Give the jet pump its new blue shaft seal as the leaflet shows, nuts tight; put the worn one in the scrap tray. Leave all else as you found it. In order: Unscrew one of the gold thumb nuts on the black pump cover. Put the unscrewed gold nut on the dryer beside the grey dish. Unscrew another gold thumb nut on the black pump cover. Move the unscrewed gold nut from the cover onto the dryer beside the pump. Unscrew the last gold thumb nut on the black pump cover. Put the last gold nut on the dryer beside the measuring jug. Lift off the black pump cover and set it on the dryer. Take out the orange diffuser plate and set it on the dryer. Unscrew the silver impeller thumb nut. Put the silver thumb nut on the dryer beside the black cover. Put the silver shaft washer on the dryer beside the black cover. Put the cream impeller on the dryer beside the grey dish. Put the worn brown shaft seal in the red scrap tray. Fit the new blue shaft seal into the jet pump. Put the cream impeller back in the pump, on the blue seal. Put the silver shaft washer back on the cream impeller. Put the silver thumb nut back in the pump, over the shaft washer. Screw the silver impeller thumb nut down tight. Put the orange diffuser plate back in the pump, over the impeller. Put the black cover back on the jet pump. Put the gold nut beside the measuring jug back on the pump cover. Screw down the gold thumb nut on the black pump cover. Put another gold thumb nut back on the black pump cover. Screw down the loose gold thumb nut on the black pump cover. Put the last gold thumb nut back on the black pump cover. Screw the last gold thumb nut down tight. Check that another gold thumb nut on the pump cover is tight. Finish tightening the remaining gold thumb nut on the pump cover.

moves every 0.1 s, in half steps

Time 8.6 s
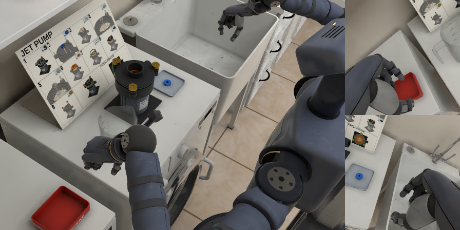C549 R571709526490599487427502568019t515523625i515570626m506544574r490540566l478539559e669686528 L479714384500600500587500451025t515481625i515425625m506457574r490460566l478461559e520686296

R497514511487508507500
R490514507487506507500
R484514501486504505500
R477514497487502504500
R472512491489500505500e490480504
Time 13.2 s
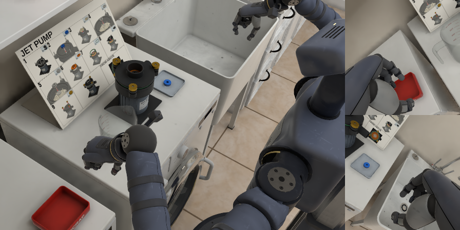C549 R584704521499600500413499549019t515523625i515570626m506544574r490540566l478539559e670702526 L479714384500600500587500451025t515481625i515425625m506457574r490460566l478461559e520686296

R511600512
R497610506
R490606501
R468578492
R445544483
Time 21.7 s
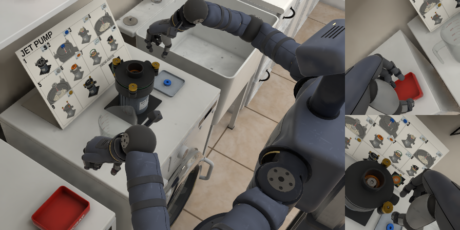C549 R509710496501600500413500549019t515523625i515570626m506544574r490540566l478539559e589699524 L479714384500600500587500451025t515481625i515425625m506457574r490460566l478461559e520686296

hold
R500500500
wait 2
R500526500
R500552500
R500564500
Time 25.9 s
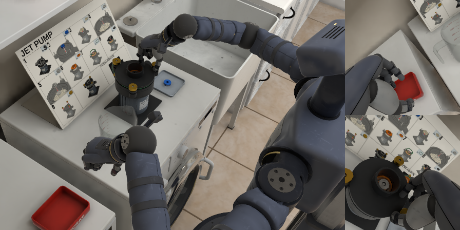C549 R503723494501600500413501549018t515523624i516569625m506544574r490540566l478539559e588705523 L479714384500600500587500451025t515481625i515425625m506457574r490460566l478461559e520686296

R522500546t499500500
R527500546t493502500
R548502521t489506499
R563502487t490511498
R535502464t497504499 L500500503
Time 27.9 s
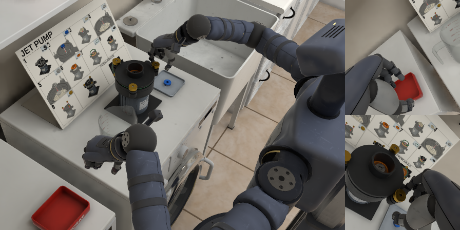C549 R513723495500600500413500550023t513523624i513579626m506544574r490540566l478539559e594707525 L479714385500600500587500451025t515481625i515425625m506457574r490460566l478461559e520686296

R454500481i503488500
R439498520t501500500i502489499
R467498540i500498500
R506500544i499501500
R524500546i499502500e540496525
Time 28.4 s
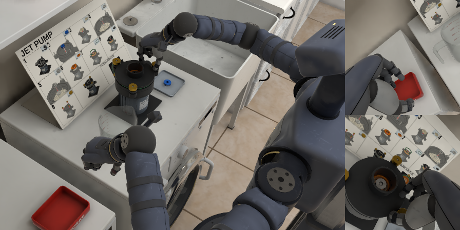C549 R504723496501600499413501549021t522521625i515570625m506544574r490540566l478539559e590706523 L479714384500600500587500451025t515481625i515425625m506457574r490460566l478461559e520686296

R527500546t492502500
R548502521i500501500
R561504486t489511498
R533502463t498504499
R495498457t501500500
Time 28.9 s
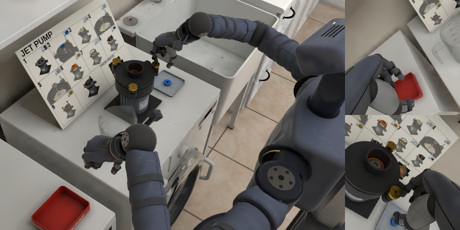C549 R515723498500600500413500549019t512524624i515571625m506544574r490540566l478539559e598706527 L479714385500600500587500451025t515481625i515425625m506457574r490460566l478461559e520686296

R477498453
R473498451t502499500i502494499
R455500482i502488499
R440498521i502489499
R468498542i500498500
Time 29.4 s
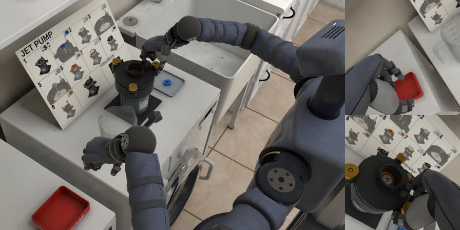C549 R504723493501600500413501549019t515523624i515569625m506544574r490540566l478539559e588706522 L479714384500600500587500451025t515481625i515425625m506457574r490460566l478461559e520686296

R505500543i500501500
R523500544
R521502549t492502500i499502500e533494521
R512502541
Rt489512499
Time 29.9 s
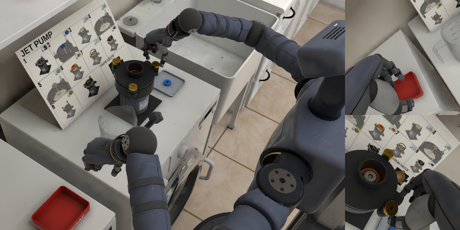C549 R507722502500600500413500549025t516517625i515571625m506544574r490540566l478539559e594705526 L479714384500600500587500451025t515481625i515425625m506457574r490460566l478461559e520686296

Rt495509499
Rt500502499
Rt503499500
Rt503498500
Rt503498500
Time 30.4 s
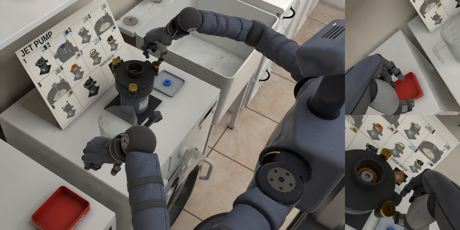C549 R507723503500600500413500549019t513524624i515571625m506544574r490540566l478539559e594705526 L479714384500600500587500451025t515481625i515425625m506457574r490460566l478461559e520686296

R501500501t502498500
hold
hold
hold
R500500500t501500501
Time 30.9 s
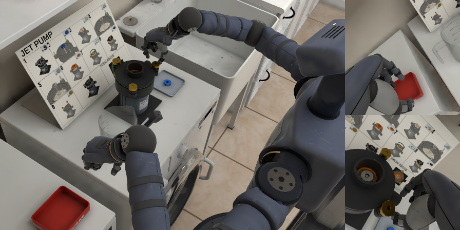C549 R507723503500600500413500549020t515522624i515571625m506544574r490540566l478539559e595705526 L479714384500600500587500451025t515481625i515425625m506457574r490460566l478461559e520686296

R519500488
R552500470
R552498459t500501500
R515498461
R484500460
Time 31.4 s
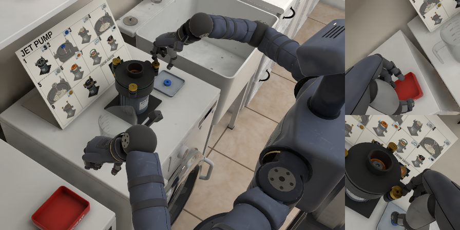C549 R515722497500600500413500550022t515522625i514575625m506544574r490540566l478539559e597706527 L479714385500600500587500451025t515481625i515425625m506457574r490460566l478461559e520686296

R476500451i502495500
R464500462i503490500
R443500499i503486499
R451498533i501494499
R488500545i499500500
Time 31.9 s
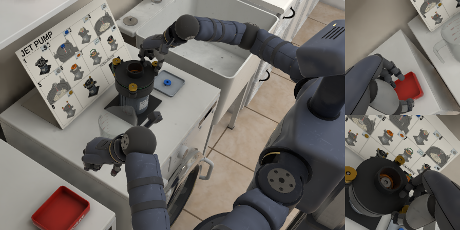C549 R505722492501600500413501549019t515523625i516569625m506544574r490540566l478539559e588705522 L479714384500600500587500451025t515481625i515425625m506457574r490460566l478461559e520686296

R515500544
R522500546t495501499i499502500e535494522
R535502533t490504499
R561502503t489510498
R553502472
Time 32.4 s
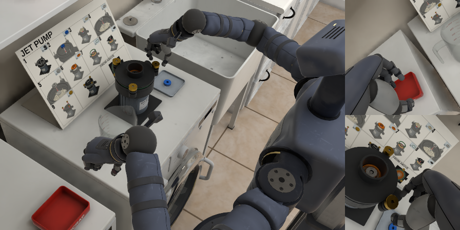C549 R510722500500600500413500549022t515520624i515570625m506544574r490540566l478539559e597706527 L479714384500600500587500451025t515481625i515425625m506457574r490460566l478461559e520686296

R514498459t500502500
R483498456t502499501
R476500449
R463500461i502491499
R442500500t501500500i503487499
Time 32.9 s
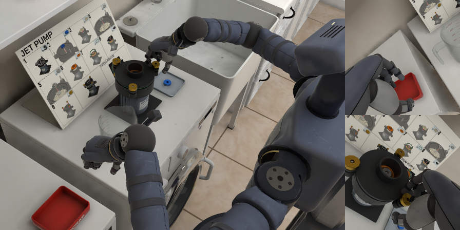C549 R510723491501600500413501549022t514523625i514575625m506544574r490540566l478539559e591706524 L478714385500600500587500451025t515481625i515425625m506457574r490460566l478461559e520686296

R450498531i501494500
R489500544i500499501
R517500544i499501500
R523500547i499501500
R536502535t490503499e542496524
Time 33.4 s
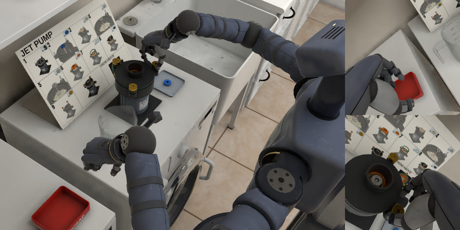C549 R506722498500600499413501549027t524515625i515570625m506544574r490540566l478539559e592706525 L479714384500600500587500451025t515481625i515425625m506457574r490460566l478461559e520686296

R559502504t488509499i500501500
R553502472t494508499
R514500459t500502500
R483498456t502500500
R476498449
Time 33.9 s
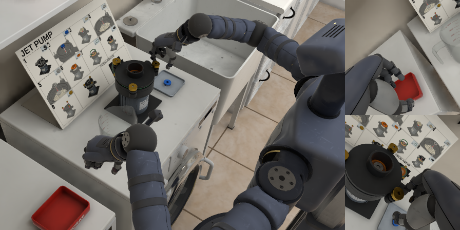C549 R513722495500600500413500550023t513524624i513579626m506544574r490540566l478539559e595706526 L479714385500600500587500451025t515481625i515425625m506457574r490460566l478461559e520686296

R465500461i502491499
R443500502t501499500i502487499
R450498534i501495499
R489500544i500499500
R517500544i499502500
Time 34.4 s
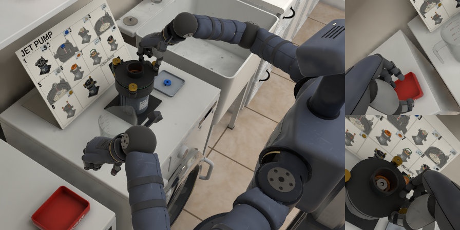C549 R504722495501600499413501549021t518521625i516569625m506544574r490540566l478539559e589705523 L479714384500600500587500451025t515481625i515425625m506457574r490460566l478461559e520686296

R522500546
R533502532t493507499
R555502497t495511499e543502522
R550502466t499505500
R515498458t501500500
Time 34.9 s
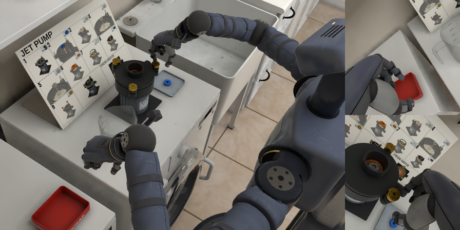C549 R513722499500600500413500549019t514524624i515571625m506544574r490540566l478539559e598706528 L479714385500600500587500451025t515481625i515425625m506457574r490460566l478461559e520686296

R484498457
R476500451i502495500
R468502467i502489500
R446500507i502488499
R451498536i500496500
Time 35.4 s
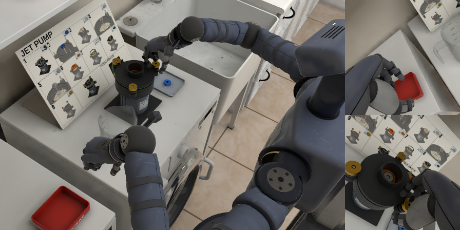C549 R508722491501600500413501549020t515523624i515571626m506544574r490540566l478539559e589705523 L479714384500600500587500451025t515481625i515425625m506457574r490460566l478461559e520686296

R488500542i499500500
R515500541i499502500
R522500546
R533502532t494507499
R555502497t495511499e543502522
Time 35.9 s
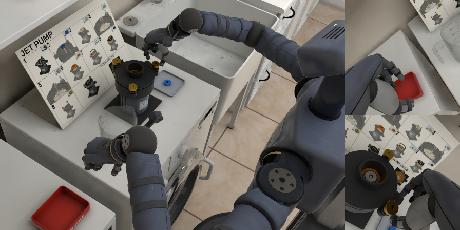C549 R507722501500600500413500549026t516517625i515570625m506544574r490540566l478539559e595705526 L479714384500600500587500451025t515481625i515425625m506457574r490460566l478461559e520686296

R550502466t499504500
R515498458t501500500
R485498456
R476500451
R465502464i502489499
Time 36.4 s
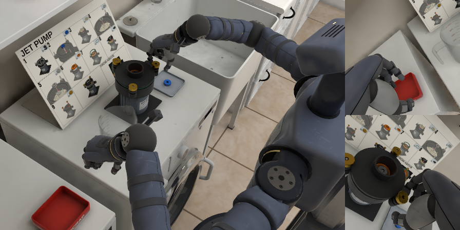C549 R511722492500600500413500549024t515523624i514580626m506544574r490540566l478539559e593706525 L479714385500600500587500451025t515481625i515425625m506457574r490460566l478461559e520686296

R445500506i502487499
R451498536i501495500
R488500542i500500501
R516500543
R522500546
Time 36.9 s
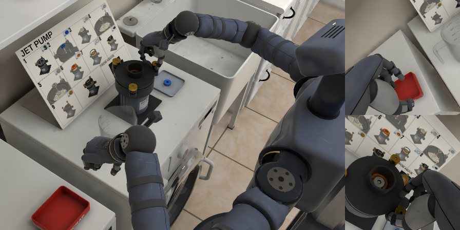C549 R505722497501600499413501549026t520516625i515570626m506544574r490540566l478539559e591705524 L479714384500600500587500451025t515481625i515425625m506457574r490460566l478461559e520686296

R519502532t494507499
R513504493t496511499i500500499
R509504469e496498498
R506500469t501502500
R505498485
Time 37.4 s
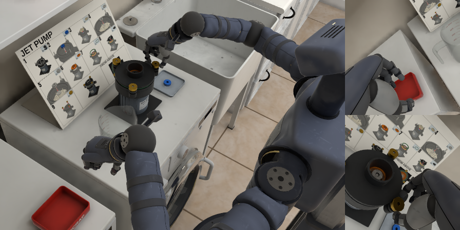C549 R509723497500600500413500549018t513524624i515570625m506544574r490540566l478539559e593705525 L479714384500600500587500451025t515481625i515425625m506457574r490460566l478461559e520686296

R503498494t502499500
Rt501498500
hold
R500500500
hold
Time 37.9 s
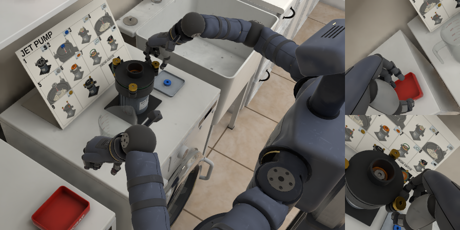C549 R509722496500600500413500549020t515523624i515570625m506544574r490540566l478539559e593705525 L479714384500600500587500451025t515481625i515425625m506457574r490460566l478461559e520686296

hold
hold
hold
R499502501
hold
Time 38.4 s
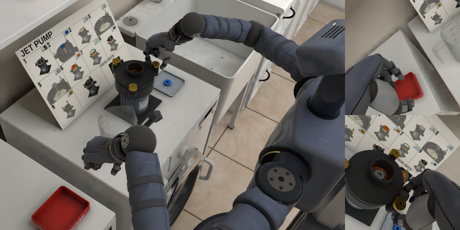C549 R509723496500600500413501549020t515522624i515570625m506544574r490540566l478539559e593705525 L479714384500600500587500451025t515481625i515425625m506457574r490460566l478461559e520686296

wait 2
Rt500504500i500497500
hold
Rt500504500i500497500
Rt500503500i500497500
Rt500503500i500497500
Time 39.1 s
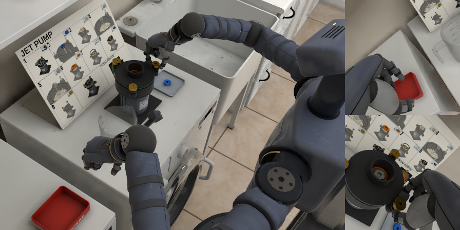C549 R509723496500600500413500549014t515527624i516567625m506544574r490540566l478539559e593705525 L479714384500600500587500451025t515481625i515425625m506457574r490460566l478461559e520686296

Rt500503500i500497500
Rt500499500i499500500
Rt500506499i500494499m500500499r500500499
Rt501512497i502488497m500500497r500500497l501500497
Rt501517495i502484495
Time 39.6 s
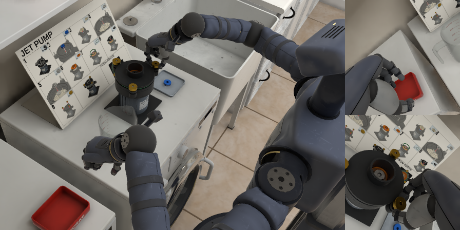C549 R509723496500600500413500549011t515528624i515565625m506544573r490540565l479539559e593705525 L479714384500600500587500451025t515481625i515425625m506457574r490460566l478461559e520686296

Rm500500497r500500497
Rt501517495i502484495m500500497r500500497l501501498
R500498500m500500497l501501498
R500496500m500500497r500500497l500500498
R500492500m500500497r500500497l500500498
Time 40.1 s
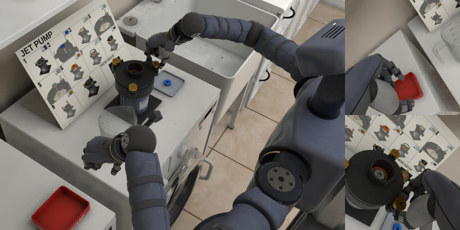C549 R509722496500600500413500549010t515529624i515564625m507544568r490540561l479540555e593705525 L479714384500600500587500451025t515481625i515425625m506457574r490460566l478461559e520686296

R500490500
R500492500m500500497r500501497l500501498
hold
R501498501
Rm500501498r500501499l500501499
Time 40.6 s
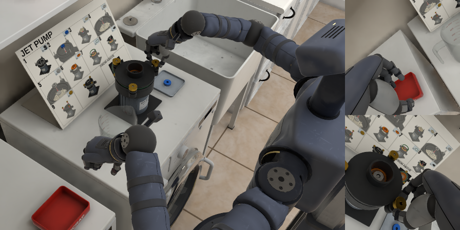C549 R509721496500600500413501549010t515529624i515565625m507544564r490541557l479541552e592704525 L479714384500600500587500451025t515481625i515425625m506457574r490460566l478461559e520686296

hold
R500490500
R500474500r499501499
R517458500
R545452501
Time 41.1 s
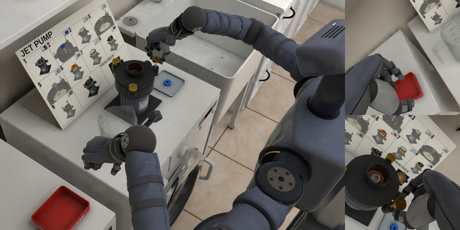C549 R510716496500600500413500549011t515529624i515565625m507545563r490542556l478542551e592702526 L479714384500600500587500451025t515481625i515425625m506457574r490460566l478461559e520686296

R574468502
R593498502
R592536504
R572572503e582534522
R551594501e573534513
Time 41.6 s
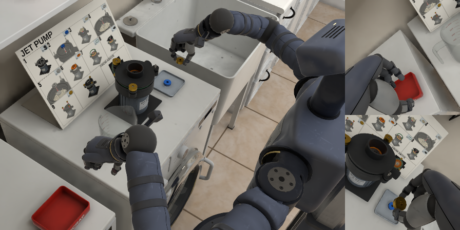C549 R529717497500600500413500549011t515529624i515565625m507545563r490542556l478542551e609705532 L479714384500600500587500451025t515481625i515425625m506457574r490460566l478461559e520686296

R538604499
R534604501
R534604501
R531604501
R523604501
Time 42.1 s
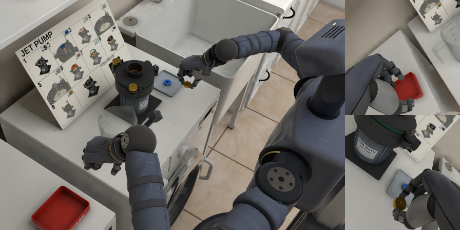C549 R540747497500600500413500549011t515529624i515565625m507545563r490542556l478542551e626715532 L479714384500600500587500451025t515481625i515425625m506457574r490460566l478461559e520686296

R514588500
R506562500
R503540500
R501526499
R500516500
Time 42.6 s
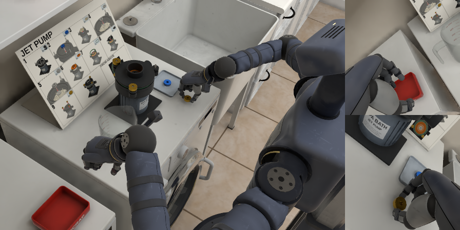C549 R542763497501600500413501549011t515529624i515565625m507545563r490542556l478542551e631721530 L479714384500600500587500451025t515481625i515425625m506457574r490460566l478461559e520686296

hold
hold
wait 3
R500498500
Rt500516495r500501499
hold
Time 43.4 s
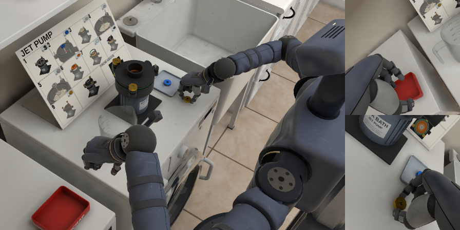C549 R542764497500600500413500549011t515529624i515565625m507545563r490542556l478542551e631721530 L479714384500600500587500451025t515481625i515425625m506457574r490460566l478461559e520686296

hold
Rt500508498i501492498
R500498500t501500500i500499500r500499500
Rt501498500i500501500
Rt501497500i500503500
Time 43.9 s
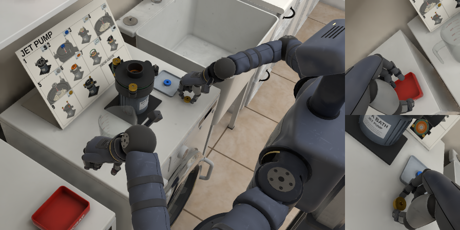C549 R542764497500600500413500549014t515527624i515566625m507545563r490542556l478542551e631721530 L479714384500600500587500451025t515481625i515425625m506457574r490460566l478461559e520686296

Rt500497500i500504500
Rt500494500i500506500m500499503r500499502l500499501
Rt500494500i500505500m500499506r500499504l501498503
Ri500504500l501498505
Rm500500506r500499506l500499503
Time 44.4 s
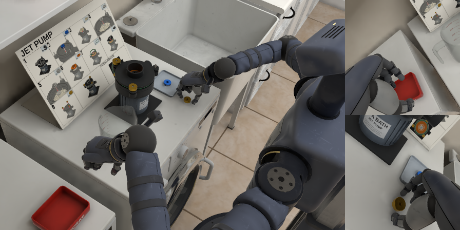C549 R542764497500600500413500549023t515520624i515573625m507544569r490541560l479539555e631721530 L479714384500600500587500451025t515481625i515425625m506457574r490460566l478461559e520686296

Rm500500506l500500502
Rr500500504l500500502
R501498499r500500502
Rr500500502l501500502
R500496500
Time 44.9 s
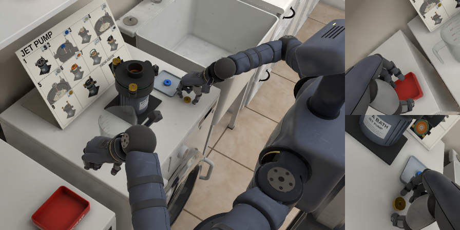C549 R542764497500600500413500549024t515520624i515574625m507544574r490540565l479539558e631721530 L479714384500600500587500451025t515481625i515425625m506457574r490460566l478461559e520686296

R499490501l500500502
R500480500l500500502e494486506
R499460499500498500500
R494438497500496500500
R490432493500490500500
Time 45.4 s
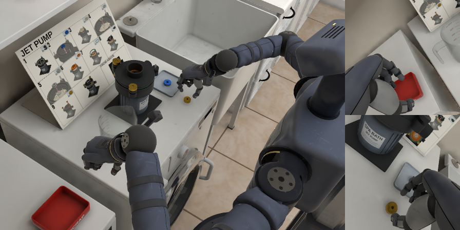C549 R541753497500600500412500547024t515520624i515574625m507544574r490540566l478539560e629717532 L479714384500600500587500451025t515481625i515425625m506457574r490460566l478461559e520686296

R489442491500484500500
R483442491500480500500
R476426487500478500500
R471410484500476500500
R468402481500474500500
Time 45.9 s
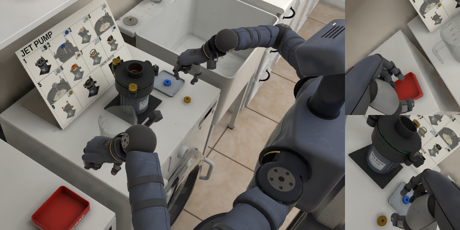C549 R535733493500600500404500529024t515520624i515574625m507544574r490540566l478539560e621711533 L479714384500600500587500451025t515481625i515425625m506457574r490460566l478461559e520686296

R464402479500472500500e442456500
R455408474500470500500
R441428465500470500500
R425456456500470500500
R412482448500470500500
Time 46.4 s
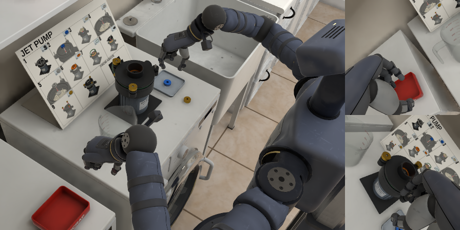C549 R519715484500600500400500501024t515520624i515574625m507544574r490540566l478539560e602703530 L479714384500600500587500451025t515481625i515425625m506457574r490460566l478461559e520686296

R408498447499472501500
R408504447499474501500
R408506447499474501500
R418504451500476503500
R434504463500482503500
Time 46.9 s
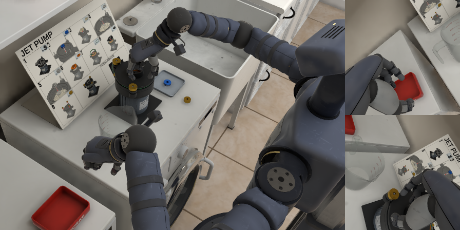C549 R496715470501600500403501477024t515520624i515574625m507544574r490540566l478539560e581702518 L479714384500600500587500451025t515481625i515425625m506457574r490460566l478461559e520686296

R457504475501488501500
R478502488
R492500497500498503500
R497500500
R499500499
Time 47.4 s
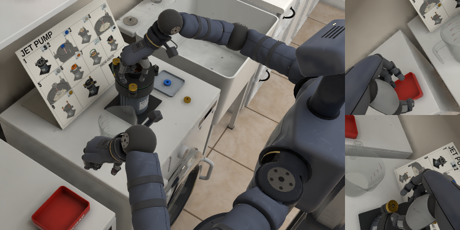C549 R491716468500600500404500473024t515520624i515574625m507544574r490540566l478539560e576701514 L479714384500600500587500451025t515481625i515425625m506457574r490460566l478461559e520686296

R499500499500500500500
L500500500
hold
hold
R501514501t500502500i500498500
R501528501t501507499i501492499m500500499r500500499l500500499
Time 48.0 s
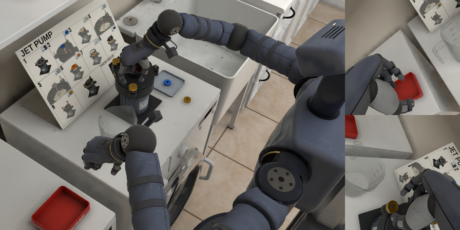C549 R491717468500600500404500473024t515520624i515574625m507544574r490540566l478539560e576702514 L479714384500600500587500451025t515481625i515425625m506457574r490460566l478461559e520686296

R501534501t500502500i500498500m499500500r500500501
R504530504t500508499i501492499m500500499r500500499l501500498
R515520524t500500501i500499500m500500501r500500501l501500500
R526508539t500498501i500502501e536504529
R524500516l500500501
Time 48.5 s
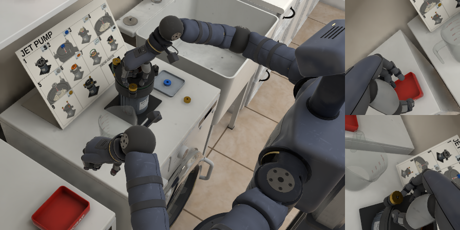C549 R494723472500600500404500473019t515525624i515573626m506544574r490540566l479539559e581705517 L479714384500600500587500451025t515481625i515425625m506457574r490460566l478461559e520686296

R516498479i500498500
R515500455i500496499
R513500444i502493499
R480498450i503487499
R443498472i502488499
